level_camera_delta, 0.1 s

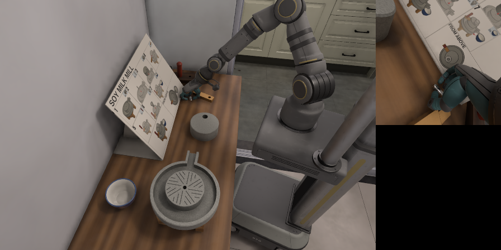R 4 762 817, -1 100 5, -99 0 -12, 12, tips 14 22 90, 14 57 92, 5 36 63. Base. Camera 761, -1 75 66, 100 1 0

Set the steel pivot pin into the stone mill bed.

R500504500500500500501t500499500i500499500m500500500 B500500500
